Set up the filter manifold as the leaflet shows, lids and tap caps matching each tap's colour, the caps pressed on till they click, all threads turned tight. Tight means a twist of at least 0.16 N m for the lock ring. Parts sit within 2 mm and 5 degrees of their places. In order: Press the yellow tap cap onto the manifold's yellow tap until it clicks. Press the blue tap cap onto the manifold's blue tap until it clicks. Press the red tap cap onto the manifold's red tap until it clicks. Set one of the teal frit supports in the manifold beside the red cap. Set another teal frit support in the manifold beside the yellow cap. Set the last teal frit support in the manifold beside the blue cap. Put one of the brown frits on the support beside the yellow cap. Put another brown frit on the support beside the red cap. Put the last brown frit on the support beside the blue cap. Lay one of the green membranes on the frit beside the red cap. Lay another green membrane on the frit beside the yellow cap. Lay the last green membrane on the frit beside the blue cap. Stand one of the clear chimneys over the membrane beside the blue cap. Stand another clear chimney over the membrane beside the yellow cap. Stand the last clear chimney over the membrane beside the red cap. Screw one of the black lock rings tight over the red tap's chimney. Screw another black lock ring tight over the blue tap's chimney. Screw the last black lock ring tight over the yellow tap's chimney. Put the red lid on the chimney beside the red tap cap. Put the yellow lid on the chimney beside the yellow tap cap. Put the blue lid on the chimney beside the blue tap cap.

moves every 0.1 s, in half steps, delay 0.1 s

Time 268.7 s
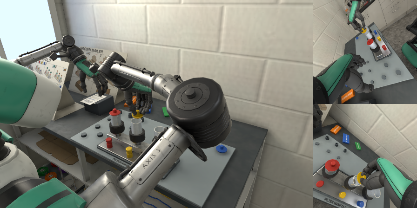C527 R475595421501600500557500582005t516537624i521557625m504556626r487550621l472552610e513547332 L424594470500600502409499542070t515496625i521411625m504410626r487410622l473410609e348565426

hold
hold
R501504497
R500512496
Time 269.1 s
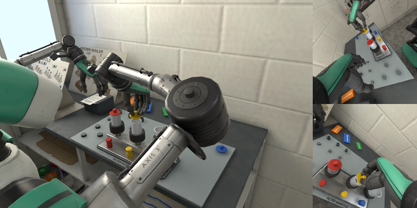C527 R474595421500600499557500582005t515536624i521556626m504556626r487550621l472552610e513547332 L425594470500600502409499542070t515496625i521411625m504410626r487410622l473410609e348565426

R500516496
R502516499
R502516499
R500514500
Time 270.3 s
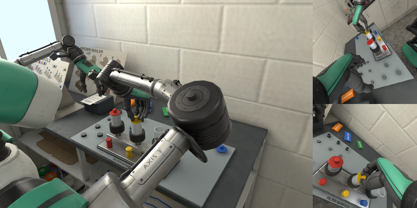C527 R474600420500600499557500582008t516534625i521557626m503557626r487550621l472552610e514549332 L424594470500600502409499542070t515496625i521411625m504410626r487410622l473410609e348565426

Rt500497500i500503500m500503500r500504500l500504500
Rt500493500i500508500m500508500r500511500l500512500
Rt500492500i500509500m500509500r500516500l500516500
Rl499512500
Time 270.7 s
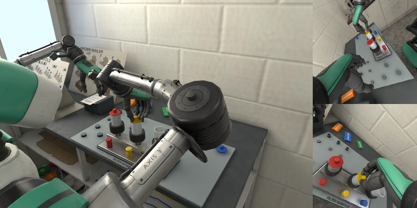C527 R474600420500600499557500582015t515531625i521561626m503561626r487556621l472558610e514549332 L424594470500600502409499542070t515496625i521411625m504410626r487410622l473410609e348565426

Rl500507499
hold
Rl501501500
Rm501500499
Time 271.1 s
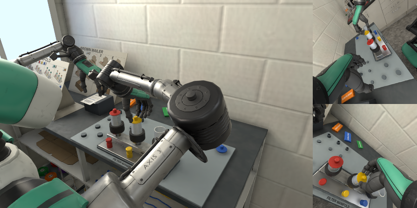C527 R474600420500600499557500582028t515525625i521568626m503568626r487569621l472571609e514549332 L424594470500600502409499542070t515496625i521411625m504410626r487410622l473410609e348565426

hold
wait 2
R499490498
R499474498
R509468499
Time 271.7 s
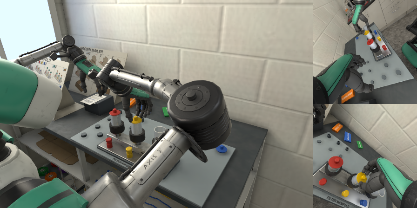C527 R474599420500600499557500582029t515525625i521568626m504568625r487569621l473571609e514548332 L425594470500600502409499542070t515496625i521411625m504410626r487410622l473410609e348565426

R523474499
R549486500
R577502499e528508466
R600516498
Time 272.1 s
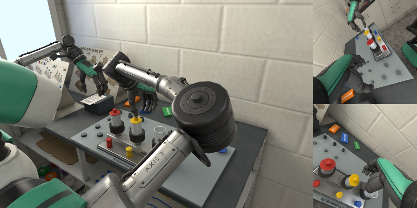C527 R481594420500600499557500582029t515525625i521568626m504568625r487569621l473571609e516548330 L424594470500600502409499542070t515496625i521411625m504410626r487410622l473410609e348565426

R609522497
R614528497
R612532498
R610534499e525526468
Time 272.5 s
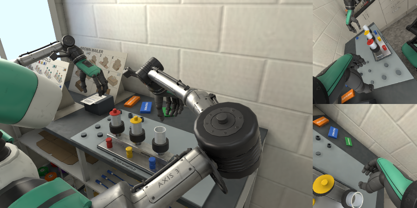C527 R502599420500600499557501582029t515525625i521568626m504568625r487569621l473571609e524554321 L425594470500600502409499542070t515496625i521411625m504410626r487410622l473410609e348565426

R610536499
R609540497
R608544498
R606548499
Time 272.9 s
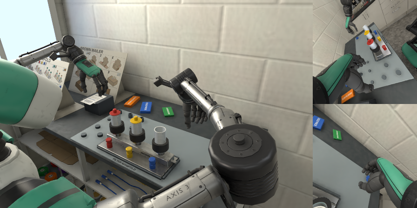C527 R528608419500600499557501582029t515525625i521569626m504568625r487569621l473571609e529560315 L424594470500600502409499542070t515496625i521411625m504410626r487410622l473410609e348565426

R603552499e510530494
R593556498e507524496
R579556498
R556552498
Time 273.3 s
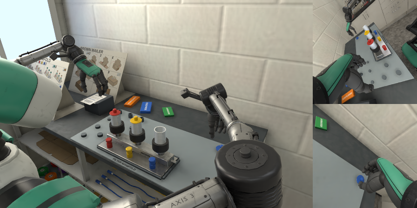C527 R549619419500600499557501582029t515525625i521569626m504568625r487569621l473571609e531567313 L425594470500600502409499542070t515496625i521411625m504410626r487410622l473410609e348565426

R531540500
R512524500
R502508499
hold
